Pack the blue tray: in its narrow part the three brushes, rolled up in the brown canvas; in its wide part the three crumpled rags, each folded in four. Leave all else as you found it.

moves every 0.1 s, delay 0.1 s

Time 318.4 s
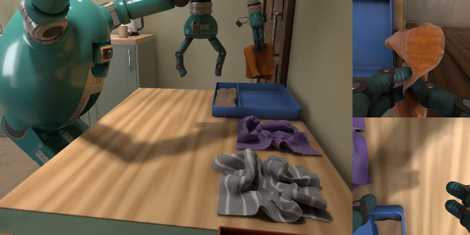C519 R515541453500600500401500517080t500451646i512548647m488548647e453467415 L587538572520598499516497599000t500505642i512493644m488493645e504484592

L497489495497501496500
L498494497
hold
hold
hold
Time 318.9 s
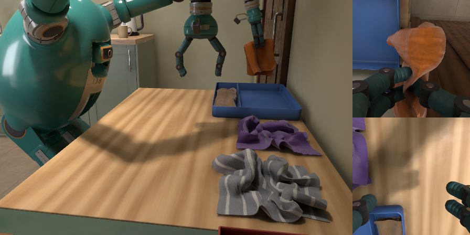C519 R515541453500600500401500517080t500451646i512548647m488548647e453467415 L587535570525597496517500599000t500505642i512493644m488493645e502479597

L500500500 B500499500
B500493500
B500485500
B500477500
B500472501
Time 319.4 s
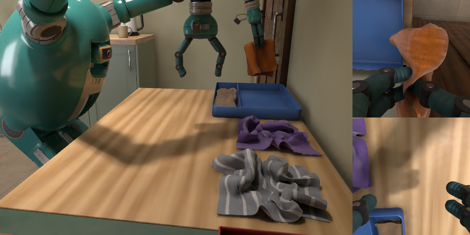C519 R515541450500600500401500517080t500451646i512548647m488548647e453467413 L586535566524597496517500599000t500505642i512493644m488493645e501479595

B500471501
B500474501
B500480500
B500489500
hold
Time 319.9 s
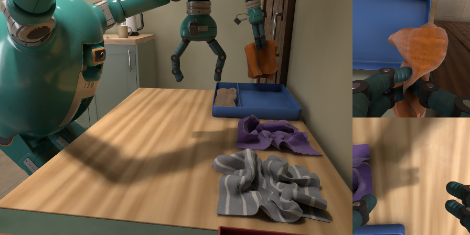C519 R513541436500600500401500517080t500451646i512548647m488548647e451467399 L584535553524597496517499599000t500505642i512493644m488493645e499479581

hold
hold
hold
hold
hold
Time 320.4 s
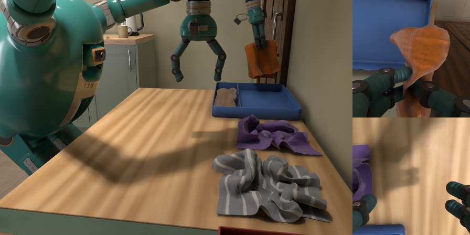C519 R513541436500600500401500517080t500451646i512548647m488548647e451467398 L584535553524597496517500599000t500505642i512493644m488493645e499479581

hold
L499500498
L496500484499500499500
L493500470497501499500
L492500464496501499500
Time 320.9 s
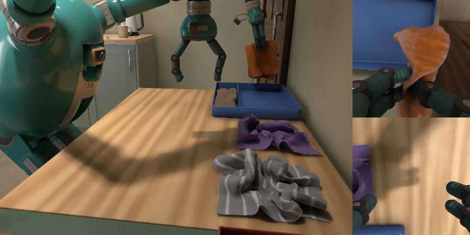C519 R513541436500600500401500517080t500451646i512548647m488548647e451467398 L583535549525597495517501598000t500505642i512493644m488493645e499479580

L491499464496501498500
L491499464497501498500e499493491
L491500465497501499500e500495488
L492501465497501499500e500496487
L493500466496501499500
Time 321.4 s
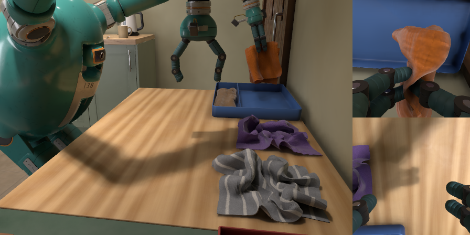C519 R513541436500600500401500517080t500451646i512548647m488548647e451467398 L578535529527596489519506598000t500505642i512493644m488493645e498476576

L493499466496501499500
L492501467497501499500
L493500467497501499500
L493500468497501499500
L493501469497500500500e500499481
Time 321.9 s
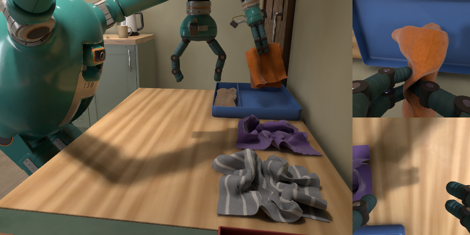C519 R513541436500600500401500517080t500451646i512548647m488548647e451467398 L574535511529594482521512597000t500505642i512493644m488493645e499476569

L494500469497500500500
L494500469497501499500
L494501470
L494502471498501500500
L494503470497501500500
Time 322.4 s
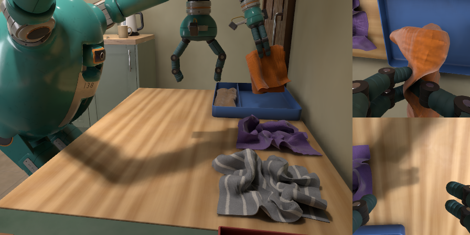C519 R513541436500600500401500517080t500451646i512548647m488548647e451467398 L571535495529593478522516596000t500505642i512493644m488493645e499477559

L495503471
L495504472498501499500
L494504472497501499500e498503480
L495504472
L495504473498501500500
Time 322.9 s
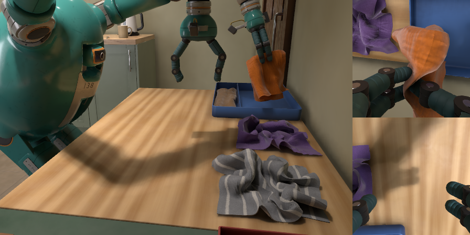C519 R513541436500600500401500517080t500451646i512548647m488548647e451467398 L568537479529592473524520595000t500505642i512493644m488493645e498480549

L495506473498501500500
L495506474498501500500
L495505476498501500500
L498503486
L500501495
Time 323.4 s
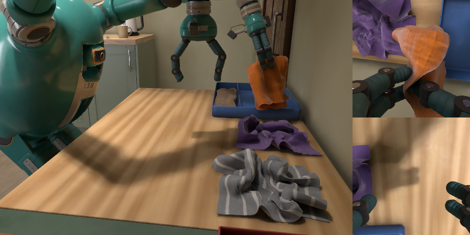C519 R513541436500600500401500517080t500451646i512548647m488548647e451467398 L565540466528591470525523594000t500505642i512493644m488493645e496486537

hold
hold
hold
hold
hold
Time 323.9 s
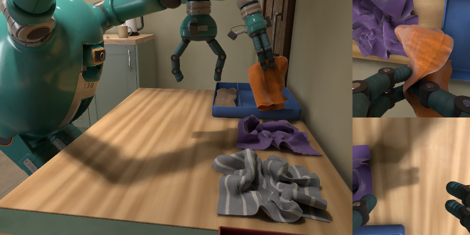C519 R513541436500600500401500517080t500451646i512548647m488548647e451467398 L565540465529591470525523594000t500505642i512493644m488493645e495487535

hold
hold
hold
hold
hold
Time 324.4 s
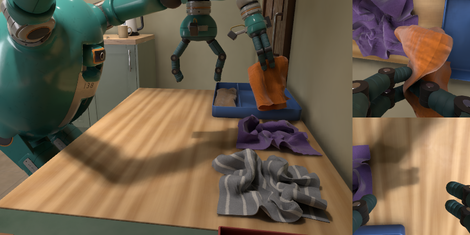C519 R513541436500600500401500517080t500451646i512548647m488548647e451467398 L565540465529591470525523594000t500505642i512493644m488493645e495487535

hold
hold
hold
hold
L499501497497501501500
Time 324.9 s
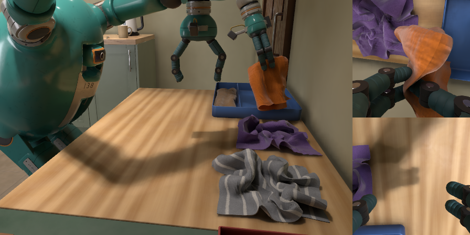C519 R513541436500600500401500517080t500451646i512548647m488548647e451467398 L566540465529591470525523594000t500505642i512493644m488493645e495487535

L499503494494502501500
L499506494493502501500
L500506496493502501500
L500506497494502501500
L500508499495502501500
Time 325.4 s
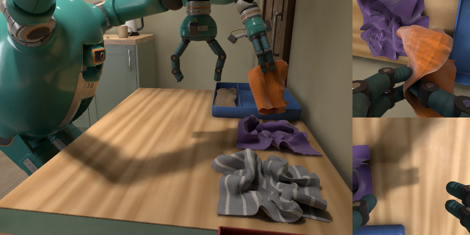C519 R513541436500600500401500517080t500451646i512548647m488548647e451467398 L565542463526588460528533590000t500505642i512493644m488493645e497488539

L500509501495502502500
L501510503495502502500
L502512505496502502500
L502513506496502503500e504507506
L503514507496501504500e503508505
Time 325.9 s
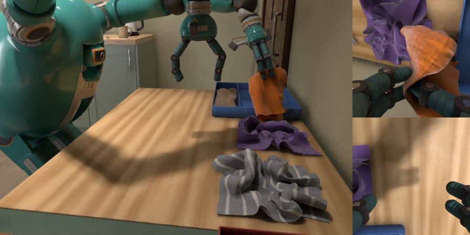C519 R513541436500600500401500517080t500451646i512548647m488548647e451467398 L565548464521585452530541586000t500505642i512493644m488493645e500492544

L503513508496501503500e505510507
L503513509496502503500e504513510
L503511511495501503500
L503512512495501504500
L503511513494501504500
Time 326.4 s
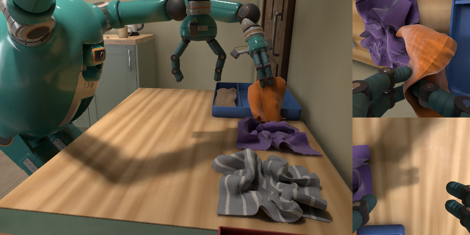C519 R513541436500600500401500517080t500451646i512548647m488548647e451467398 L567554468515582445528550582000t500505642i512493644m488493645e502498549

L503512515494501504500
L504511517494501503500
L504510517495501503500
L504509517495501503500
L504509517496500503500
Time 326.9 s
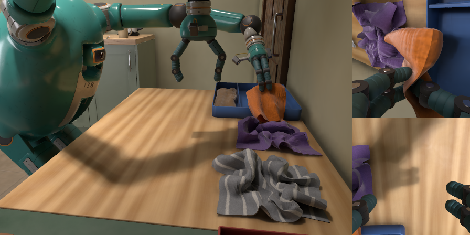C519 R513541436500600500401500517080t500451646i512548647m488548647e451467398 L569560477509577436526560576000t500505642i512493644m488493645e504505557

L504509518
L503507517499499501500
L503507518499499501500
L504506519499499501500
L504505518499498501500
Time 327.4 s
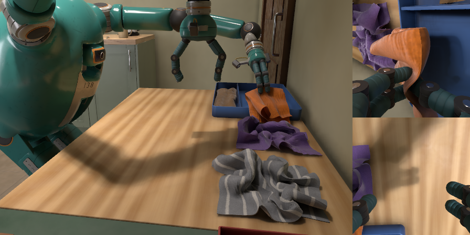C519 R513541436500600500401500517080t500451646i512548647m488548647e451467398 L570564486508574434524563574000t500505642i512493644m488493645e504509565

L502503511
hold
hold
hold
L502502509e500497505
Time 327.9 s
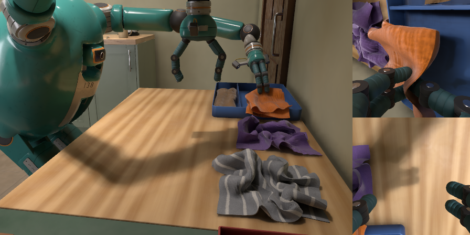C519 R513541436500600500401500517080t500451646i512548647m488548647e451467398 L571565490508574433522564574000t500505642i512493644m488493645e504510569

L503504518500499501500
L504505523
L504505522499499500500
L504505522
L504504522500499500500
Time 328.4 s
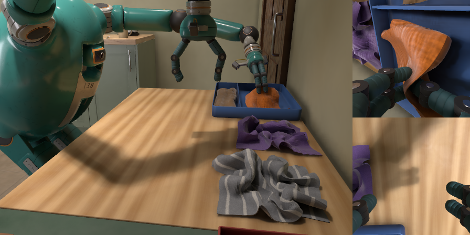C519 R513541436500600500401500517080t500451646i512548647m488548647e451467398 L573567500509574433521565574000t500505642i512493644m488493645e504510575

L504503522
L504504522
L504504523501499500500
L505503523e498498510
L504503524501499500500
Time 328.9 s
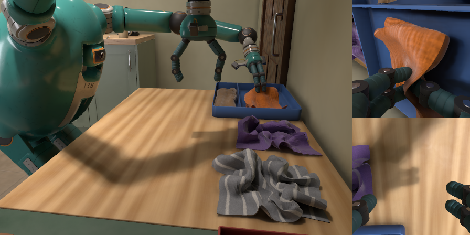C519 R513541436500600500401500517080t500451646i512548647m488548647e451467398 L575569512510574434520564574000t500505642i512493644m488493645e503512581

L504503524502499499500
L504503523502499499500
L505502523502499499500
L504502522502499499500
L504501521502499499500
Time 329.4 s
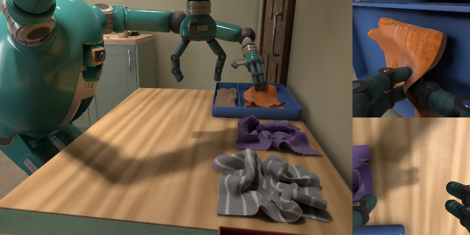C519 R513541436500600500401500517080t500451646i512548647m488548647e451467398 L577571524512576436519561577000t500505642i512493644m488493645e502512587

L504501520502499499500
L504501520502499499500
L503501519503499500500
L503500518503499500500e499495503
L504500518502500499500e498495503
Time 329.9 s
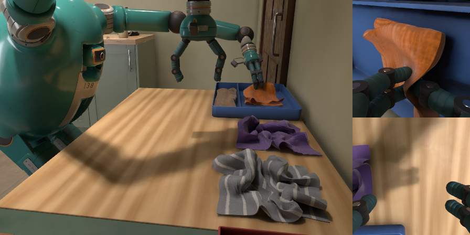C519 R513541436500600500401500517080t500451646i512548647m488548647e451467398 L579571535514579440518558580000t500505642i512493644m488493645e501512591

L504500518502500499500
L503501517503499499500
L503500517503499499500
L503500516503500499500
L502500514503500499500
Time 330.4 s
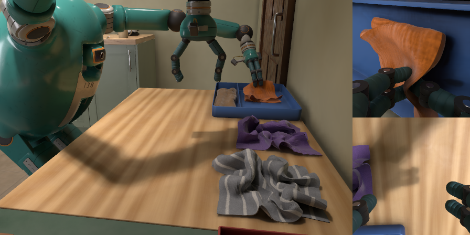C519 R513541436500600500401500517080t500451646i512548647m488548647e451467398 L581571545516581444519553582000t500505642i512493644m488493645e500510593

L502500509
hold
hold
hold
L499500498
L499500497t500484491i500514493m500514493
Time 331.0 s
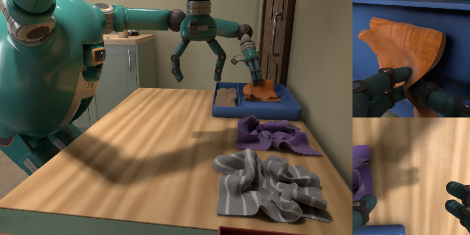C519 R513541436500600500401500517080t500451646i512548647m488548647e451467398 L582571548517582445519552583000t500505642i512493644m488493645e500510594

L500499498t500498499i500503499m500503499
L500499498t500510503i500493502m500493501
L500499498t500513504i500490502m500490502
L500498499t500513504i500490502m500490502
Lt500509501i500492501m500492501
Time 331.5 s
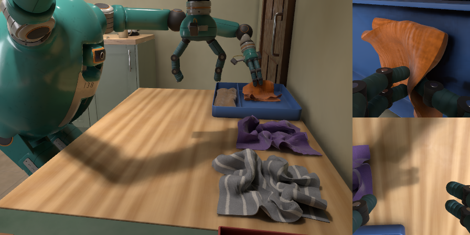C519 R513541436500600500401500517080t500451646i512548647m488548647e451467398 L582571546517582445519552583007t500512644i512488646m488488646e500510594

L499498500t500504500i500496500m500496500
L499498500t500504500i500495500m500495500
L500497500t500503500
L499496501t500504500i500495500m500495500
L499495503i500497500
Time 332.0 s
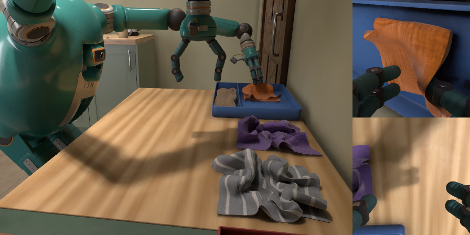C519 R513541436500600500401500517080t500451646i512548647m488548647e451467398 L581570546517582445519552584026t500522646i512479647m488479647e500509595

L498492506t500504500i500496500m500496500
L498490508i500497500
L498488509t500504500i500496500m500496500
L497488508
L497487507t500504500i500496500m500496500
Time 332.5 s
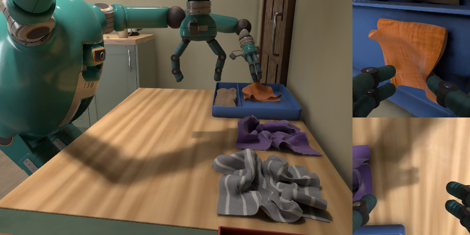C519 R513541436500600500401500517080t500451646i512548647m488548647e451467398 L580566550517582445519552583036t500527646i512474647m488474647e498506598

L497488505
L498489503501500500500t500503500i500496500m500496500
L497489500502500499500t500503500
L497489498504499499500i500497500m500497500e498485503
L497488497505499499500t500503500i500497500m500497500
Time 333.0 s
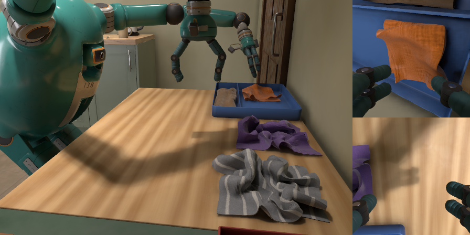C519 R513541436500600500401500517080t500451646i512548647m488548647e451467398 L579559552517583447520550584046t500532646i512469647m488469647e497502601

L497488495507500498500
L497489494509500498500t500503500i500497500m500497500
L497488493511499498500
L497487491512499497500t500503500i500497500m500497500
L496488489512499497500
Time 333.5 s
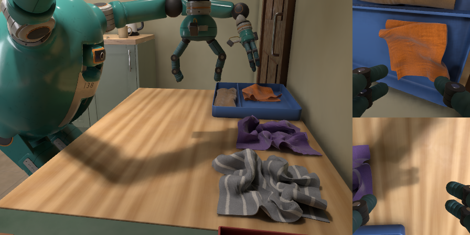C519 R513541436500600500401500517080t500451646i512548647m488548647e451467398 L577553549521589459520537591053t500536646i512465647m488465647e496494601

L496488488513499497500t500503500i500497500m500497500
L496488486514499497500
L497488486514499497500
L498493491509500498500
hold
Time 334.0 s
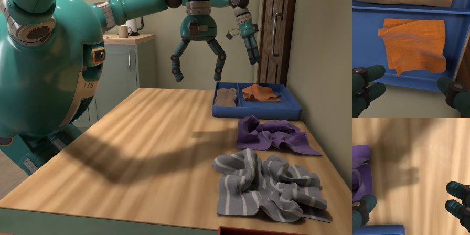C519 R513541436500600500401500517080t500451646i512548647m488548647e451467398 L576547543527595482520513597060t500539646i512462647m488462647e497485593

hold
L500500501500500500500
L500500500
L501503501t500497500i500502500m500502500e500499499
L502508503501499501500t500490498i500507499m500507499e501501497
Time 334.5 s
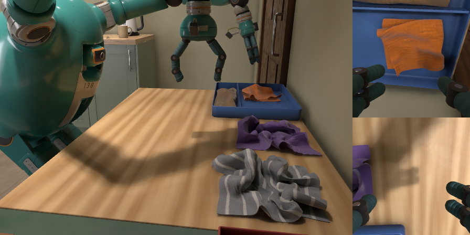C519 R513541436500600500401500517080t500451646i512548647m488548647e451467398 L575546543527595485520510598060t500539646i512462647m488462647e497484592

L503511505t500495500i500505500m500505500e502503497
L502513506502500502500t500495499i500504499m500505499
L502513506502500502500t500487497i500511498m500511498
L502512505t500498500i500501500m500501500
L502512505501500501500t500491498i500507499m500507499
